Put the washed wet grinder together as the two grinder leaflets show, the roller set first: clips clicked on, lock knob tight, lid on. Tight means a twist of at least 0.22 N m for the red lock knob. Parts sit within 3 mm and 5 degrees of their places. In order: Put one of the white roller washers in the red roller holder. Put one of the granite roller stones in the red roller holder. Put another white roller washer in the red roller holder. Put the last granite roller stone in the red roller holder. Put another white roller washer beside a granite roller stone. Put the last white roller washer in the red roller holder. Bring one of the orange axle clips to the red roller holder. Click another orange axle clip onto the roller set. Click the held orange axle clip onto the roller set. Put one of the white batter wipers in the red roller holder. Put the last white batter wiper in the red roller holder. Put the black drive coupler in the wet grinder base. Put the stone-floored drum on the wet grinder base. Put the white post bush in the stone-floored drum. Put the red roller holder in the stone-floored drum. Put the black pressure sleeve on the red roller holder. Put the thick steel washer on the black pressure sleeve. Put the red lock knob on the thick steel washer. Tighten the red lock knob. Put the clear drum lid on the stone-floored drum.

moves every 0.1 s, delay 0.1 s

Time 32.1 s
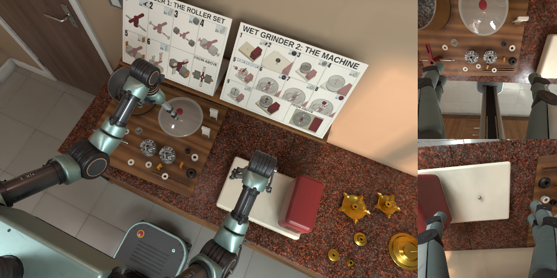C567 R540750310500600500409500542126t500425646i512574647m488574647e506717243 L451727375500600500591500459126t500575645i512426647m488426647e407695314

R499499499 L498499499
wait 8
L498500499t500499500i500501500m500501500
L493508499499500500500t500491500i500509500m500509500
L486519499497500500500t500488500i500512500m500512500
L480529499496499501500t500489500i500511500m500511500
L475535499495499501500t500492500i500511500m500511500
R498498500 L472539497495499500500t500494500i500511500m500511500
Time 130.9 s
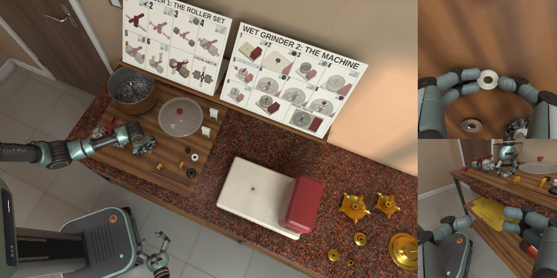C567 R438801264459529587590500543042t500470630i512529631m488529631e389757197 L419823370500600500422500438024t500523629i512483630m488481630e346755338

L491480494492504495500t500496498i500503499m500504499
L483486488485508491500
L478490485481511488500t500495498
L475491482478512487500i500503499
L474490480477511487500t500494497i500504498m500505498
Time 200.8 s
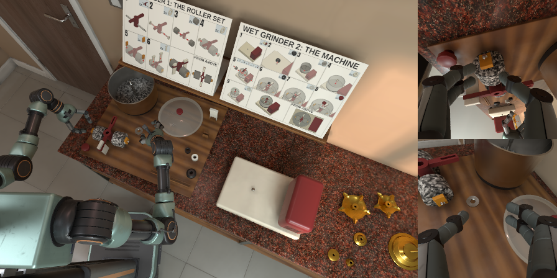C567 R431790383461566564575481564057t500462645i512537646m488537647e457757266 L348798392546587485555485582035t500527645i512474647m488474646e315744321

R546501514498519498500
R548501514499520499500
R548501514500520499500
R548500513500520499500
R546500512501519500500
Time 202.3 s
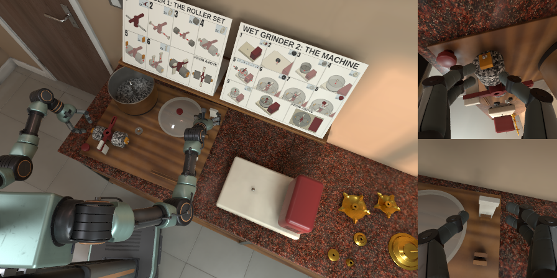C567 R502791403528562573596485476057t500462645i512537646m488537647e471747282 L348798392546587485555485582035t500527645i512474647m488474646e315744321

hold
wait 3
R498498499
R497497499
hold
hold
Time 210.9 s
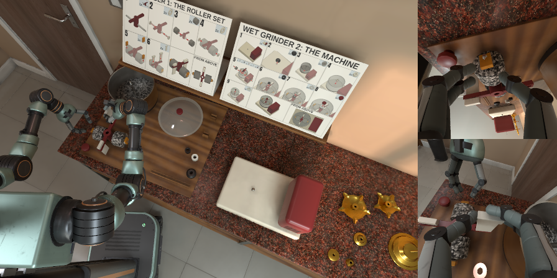C567 R382773399425560526517481597024t500478645i512506641m488531647e425754305 L348798392546587485555485582035t500527645i512474647m488474646e315744321

R497502499501501500500
R497503499502501500500
R497503498502501500500
R498504498
R499504499
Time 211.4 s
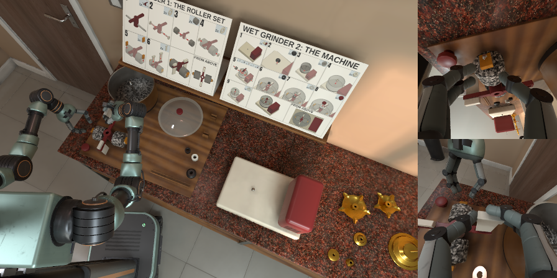C567 R381775398425560529519478596024t500478645i512506641m488531647e423755303 L348798392546587485555485582035t500527645i512474647m488474646e315744321

R500504499
R500504499
R500504499
R500504499
R500505499
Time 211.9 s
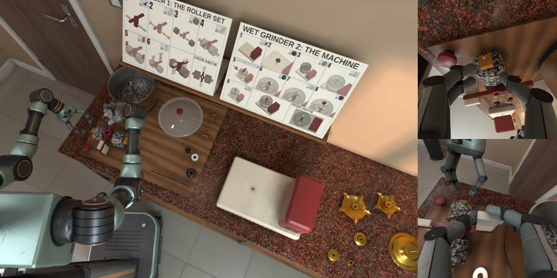C567 R380778398425560529519478596024t500478645i512506641m488531647e423755303 L348798392546587485555485582035t500527645i512474647m488474646e315744321

R500503499
hold
hold
R500508499
R500518499
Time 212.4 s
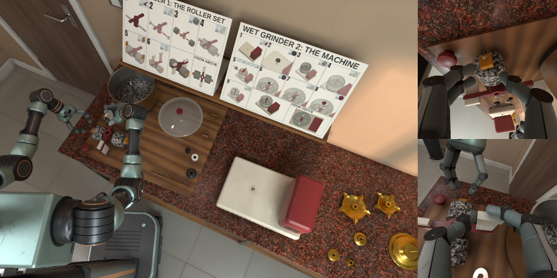C567 R380780398425560529519478596024t500478645i512506641m488531647e423755302 L348798392546587485555485582035t500527645i512474647m488474646e315744321

R500523499
R500522499
R499521499
R499520499500501501500
R500516499
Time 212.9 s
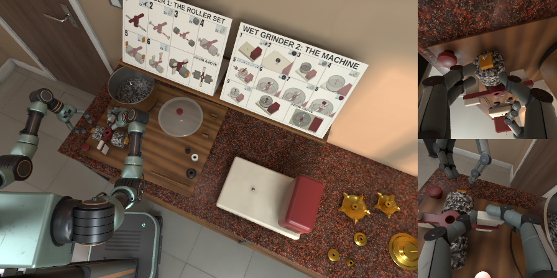C567 R380791399425559529519478596024t500478645i512506641m488531647e423755302 L348798392546587485555485582035t500527645i512474647m488474646e315744321

R501511499
R500505499
Rt500519493m500467488
hold
hold
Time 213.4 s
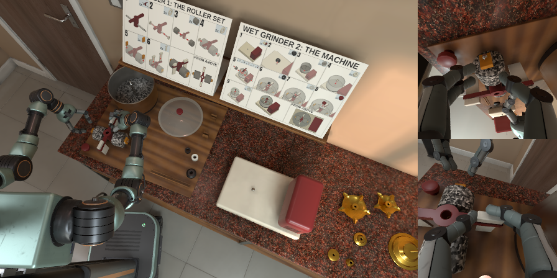C567 R380797399425559529520478596024t500478645i512506641m488531647e424755302 L348798392546587485555485582035t500527645i512474647m488474646e315744321

Rt500514495m500475492 L500499499
Rt500505499m500491498
Rt500499500i500501500m500501500
Rt500498500i500502500m500502500
Rt500496500i500504500m500502500
Rt500495500i500505501m500503500
Rt500487501i500520504m500508500
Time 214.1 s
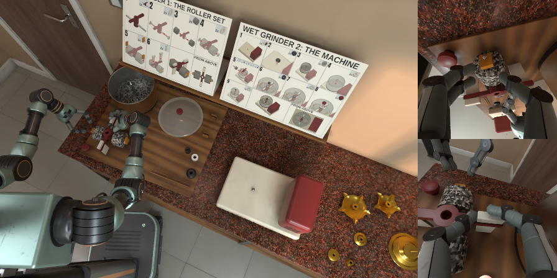C567 R380797399425559529520478596028t500476644i512508641m488534647e424755302 L348798392546587485555485582035t500527645i512474647m488474646e315744321

Rt500485501i500521505m500506500
Rt500485501i500518504m500501499
Rt500487501i500511502m500496499
R501501497t500489501m500495500
R506496495t500490501m500496500
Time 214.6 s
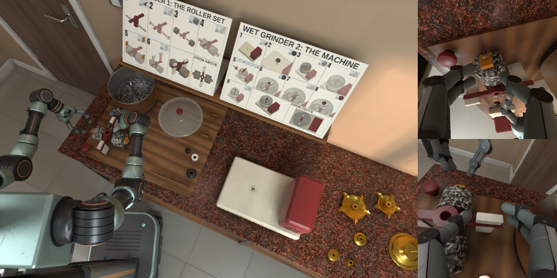C567 R380796399424558529520478595052t500466644i512531646m488538647e424755302 L348798391546587485555485582035t500527645i512474647m488474646e315744321

R512490493t500492501i500502500
R515483492t500498501
R514480493t500506500
R511483494t500507500
R508487496t500506500
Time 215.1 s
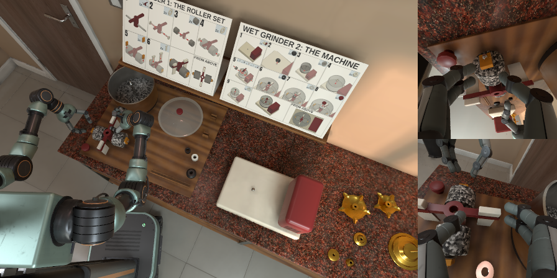C567 R386790396425559529520478595059t500458646i512534646m488535647e428757299 L348798392546587485555485582035t500527645i512474647m488474646e315744321

R504492497t500503500
hold
hold
R509501494500498496500t500496500i500505500m500504500 L493495500504505499500
R519503488500496492500t500495500i500506500m500505500 L486491500507511498500
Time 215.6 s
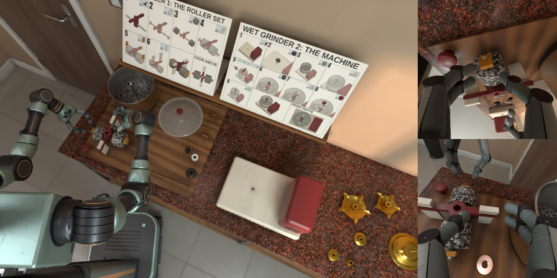C567 R388787395425559529520478596053t500464646i512534646m488535647e430757298 L348798392546587485555485582035t500527645i512474647m488474646e315744321

R528506482500494490500 L482489500508514497500
R533507478500493488500 L480488501508515496500
R537508476500492486500 L483489501507512496500
R539508475500491485500 L488492500506509498500
R540508474499491484500 L494496499503505499500
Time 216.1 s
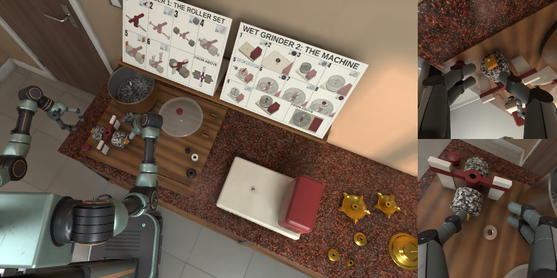C567 R405791386436573522505475597063t500459646i512540646m488539647e439758294 L339793393548587486571471564035t500527645i512474647m488474646e309745321

R542508473499491483500
R541507473499490484500
R540507473500490485500
R540507473500490484500
R540506473499490484500
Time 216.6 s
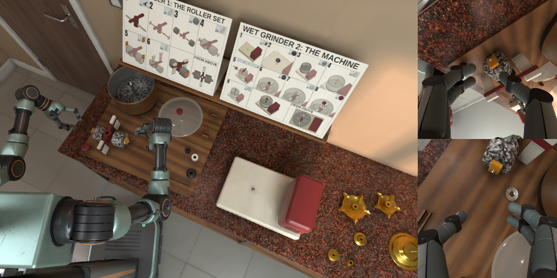C567 R428796371457590512480478596063t500459646i512540646m488539647e451757286 L338792393548587486574469560035t500527645i512474647m488474646e308745321

R540506473499489485500
R539506473498489485500
R534505477498490487500
R529504480499491488500
R521502485499494491500
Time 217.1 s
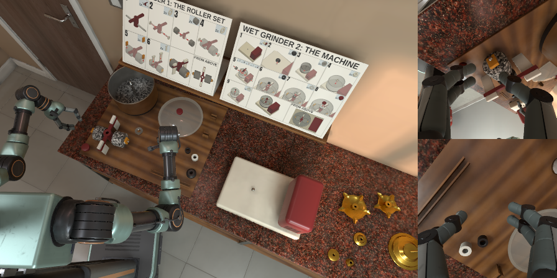C567 R450800357482598504457489589063t500459646i512540646m488539647e463753276 L338792393548587486574469560035t500527645i512474647m488474646e308745321

R515501489499496494500
R507500493500498497500
R502500497500499499500
hold
R499499500
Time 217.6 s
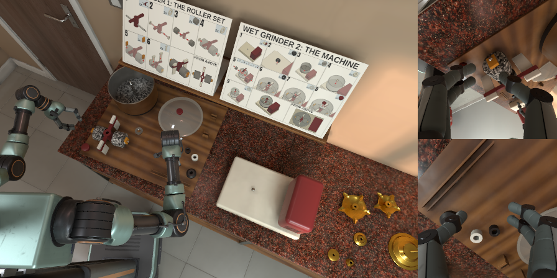C567 R457801353492600502449494586063t500459646i512540646m488539647e467751272 L338792393548587486574469560035t500527645i512474647m488474646e308745321

hold
hold
hold
R499498499
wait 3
R499499499 B502501495
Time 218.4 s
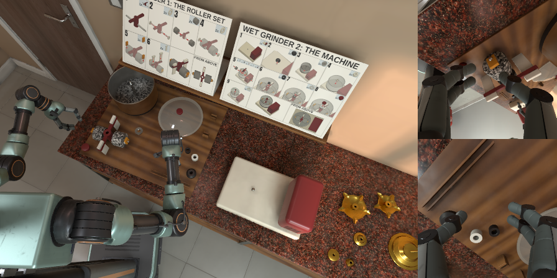C567 R457801353492600502449494586063t500459646i512540646m488539647e467752273 L338792393548587486574469560035t500527645i512474647m488474646e308745321

B507504481
B514507464
B520510450
R499500502 B521511446
B519509451
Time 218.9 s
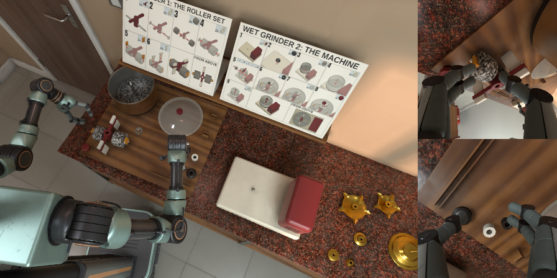C567 R466801348492600503460494592063t500459646i512540646m488539647e465752268 L352792402546587480580469551035t500527645i512474647m488474646e312745332

B514506464
B507503481
hold
hold
hold
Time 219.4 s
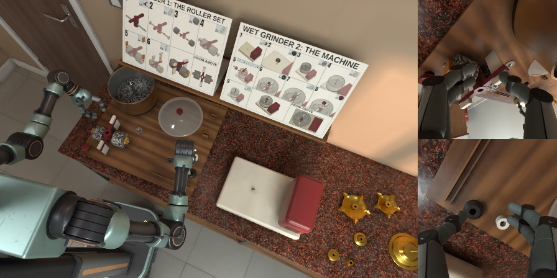C567 R472801343492600504469494595063t500459646i512540646m488539647e464751263 L364792407544587476585469543035t500527645i512474647m488474646e319745343

hold
hold
hold
hold
hold
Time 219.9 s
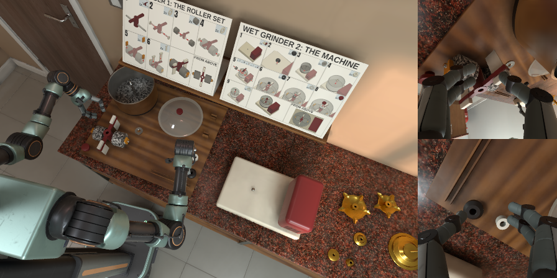C567 R472801344492600503468494595063t500459646i512540646m488539647e464752263 L363792407544587476585469543035t500527645i512474647m488474646e319745343

hold
R506500493499497497500
R513501487498495495500
R515501485498495495500
R512500488498496496500
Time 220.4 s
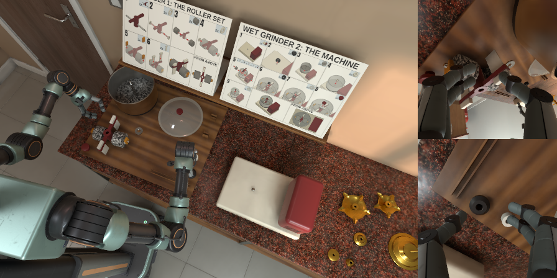C567 R475802340497600501464498593063t500459646i512540646m488539647e466751261 L363792407544587476585469543035t500527645i512474647m488474646e319745343

R506499493499497497500
R501499497
hold
hold
R500508499
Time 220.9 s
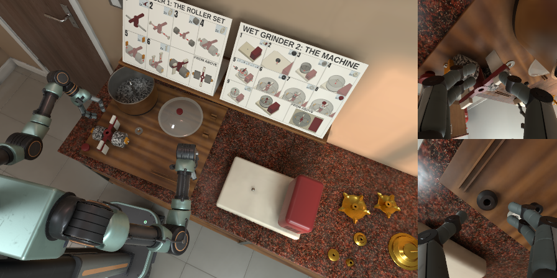C567 R478802338500600500460500592063t500459646i512540646m488539647e468749259 L363792407544587476585469543035t500527645i512474647m488474646e319745343

R500517499
R500520499
R500521499
R499521499
R499519499
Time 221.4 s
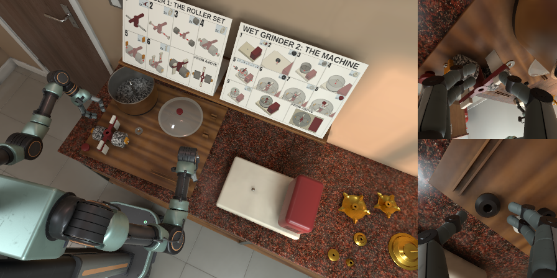C567 R479811338500600500461500592063t500459646i512540646m488539647e464752259 L363792407544587476585469543035t500527645i512474647m488474646e319745343

R499516500
R500512500
R499507499
hold
hold
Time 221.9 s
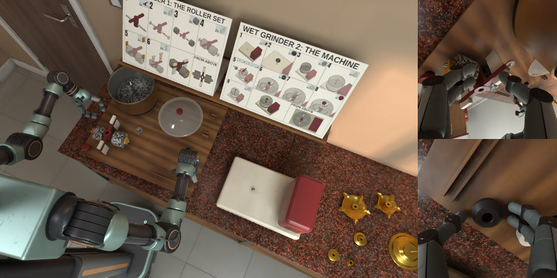C567 R479819338500600500461500592063t500459646i512540646m488539646e460754260 L363792407544587476585469543035t500527645i512474647m488474646e319745343

Rt500504500i500496500m500496500
Rt500505500i500495500m500495500
Rt500505500i500495500
Rt500505500i500495500m500495500
Rt500505500i500495500m500495500
Rt500505500i500495500m500495500
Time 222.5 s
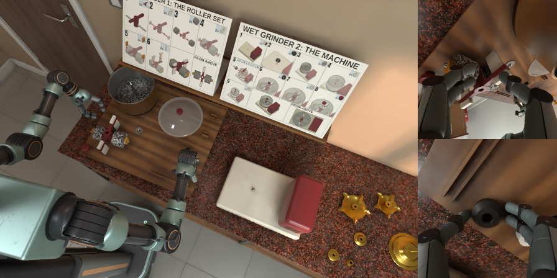C567 R479819338500600500461500592054t500464646i512535646m488536647e460754260 L363792407544587476585469543035t500527645i512474647m488474646e319745343

Rt500505500i500495500m500495500
Rt500506500i500495500m500495500
Rt500501500i500501500m500495500
Ri500501500m500495500
Rm500495500
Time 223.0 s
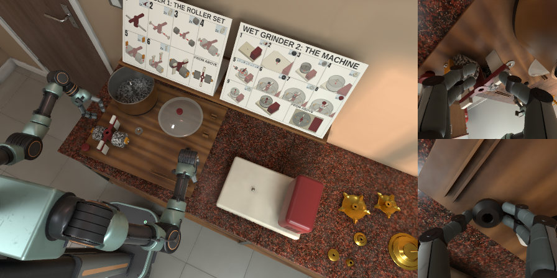C567 R479819337500600500461500592045t500468646i512531647m488531647e460754260 L363792407544587476585469543035t500527645i512474647m488474646e319745343

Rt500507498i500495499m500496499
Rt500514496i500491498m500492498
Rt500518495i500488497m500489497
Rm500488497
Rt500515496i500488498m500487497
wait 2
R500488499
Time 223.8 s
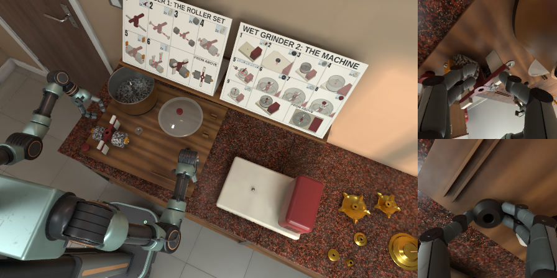C567 R479819338500600500460500592042t500471645i512530646m488530646e460754260 L363792407544587476585469543035t500527645i512474647m488474646e319745343

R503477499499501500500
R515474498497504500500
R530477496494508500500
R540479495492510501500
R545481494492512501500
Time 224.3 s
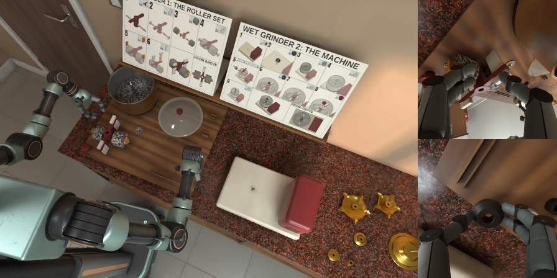C567 R486809337500600495466504594042t500471645i512530646m488530646e468749262 L363792407544587476585469543035t500527645i512474647m488474646e319745343

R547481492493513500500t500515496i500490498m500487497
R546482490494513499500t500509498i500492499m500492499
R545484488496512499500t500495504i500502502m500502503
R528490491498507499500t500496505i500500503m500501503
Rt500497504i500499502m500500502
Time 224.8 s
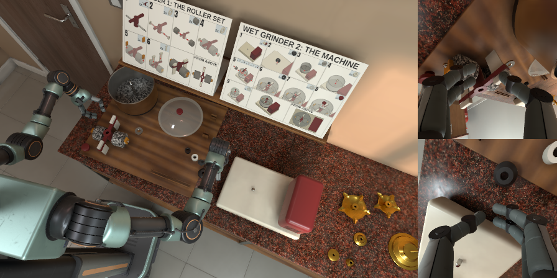C567 R511800332497599484489516598012t500487642i512516645m488517644e480739269 L363792407544587476585469543035t500527645i512474647m488474646e319745343

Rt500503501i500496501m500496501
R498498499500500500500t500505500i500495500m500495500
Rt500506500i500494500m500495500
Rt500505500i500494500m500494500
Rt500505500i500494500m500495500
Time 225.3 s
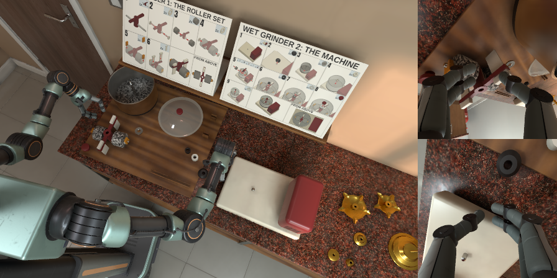C567 R513799331496598483491517598010t500487646i512514647m488515647e481737269 L363792407544587476585469543035t500527645i512474647m488474646e319745343

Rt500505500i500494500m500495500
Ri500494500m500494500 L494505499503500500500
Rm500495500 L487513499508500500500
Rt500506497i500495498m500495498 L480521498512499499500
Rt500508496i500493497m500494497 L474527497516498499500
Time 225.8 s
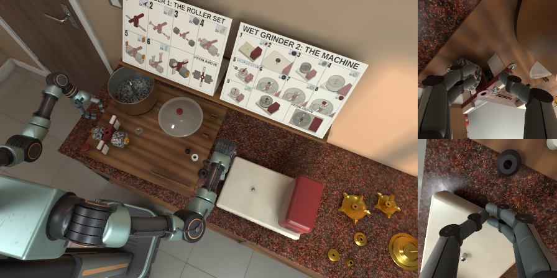C567 R513799332496598483491517598000t500494646i512505647m488506647e481737269 L361795407544588481585467542035t500527645i512474647m488474646e317747340

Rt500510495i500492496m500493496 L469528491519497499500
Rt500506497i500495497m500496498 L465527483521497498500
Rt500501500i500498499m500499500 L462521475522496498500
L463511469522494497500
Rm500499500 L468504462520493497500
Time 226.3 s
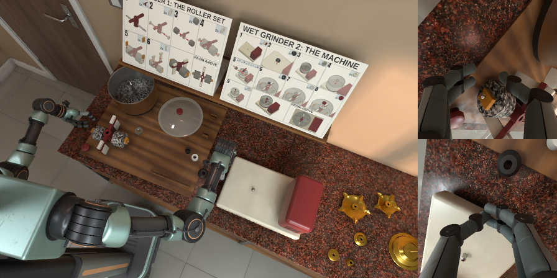C567 R513799331496598483491517598000t500496645i512504646m488504646e481737269 L344809401545588516582452531035t500527645i512474647m488474646e300760314

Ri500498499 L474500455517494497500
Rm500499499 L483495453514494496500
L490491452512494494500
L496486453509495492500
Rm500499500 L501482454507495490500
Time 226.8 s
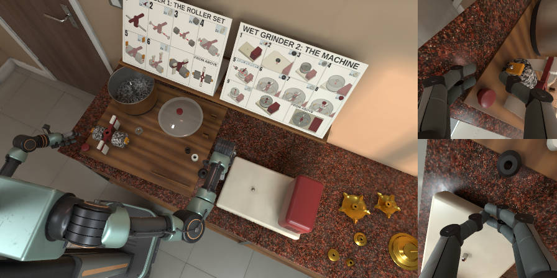C567 R513799331496598483491517598000t500496645i512504646m488505646e481738269 L332808378547575547575438524035t500527645i512474647m488474646e280757276

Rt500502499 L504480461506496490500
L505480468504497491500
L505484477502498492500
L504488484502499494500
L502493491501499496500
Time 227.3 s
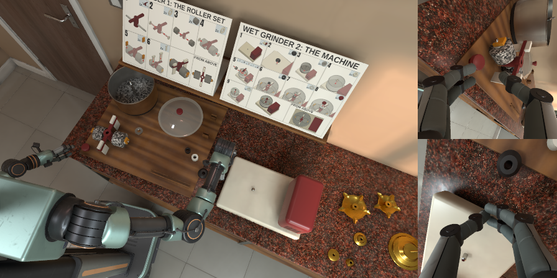C567 R513799331496598483491517598000t500496645i512504646m488505646e481738270 L335798359555561557561424522035t500527645i512474647m488474646e273745254

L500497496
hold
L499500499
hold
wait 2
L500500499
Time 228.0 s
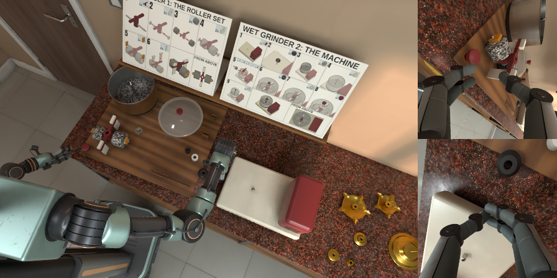C567 R513799331496598483491517598000t500496645i512504646m488505646e481738270 L335796357556559558559422522035t500527645i512474647m488474646e273743251

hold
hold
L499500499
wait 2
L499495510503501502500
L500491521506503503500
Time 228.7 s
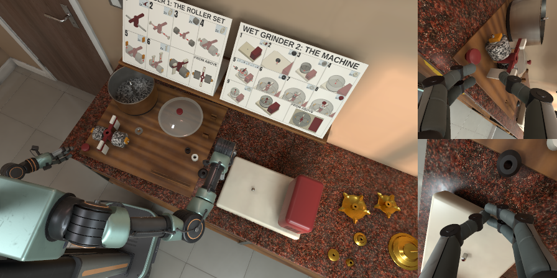C567 R513799331496598483491517598000t500496645i512504646m488505646e481738270 L336796357556559558559422522035t500527645i512474647m488474646e274743251

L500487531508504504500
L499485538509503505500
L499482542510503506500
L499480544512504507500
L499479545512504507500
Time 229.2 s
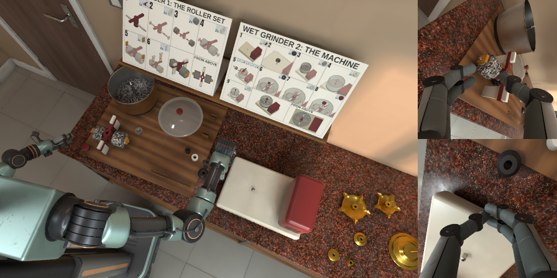C567 R513799331496598483491517598000t500496645i512504646m488505646e481738270 L336789374555555563566425507035t500527645i512474647m488474646e273750264

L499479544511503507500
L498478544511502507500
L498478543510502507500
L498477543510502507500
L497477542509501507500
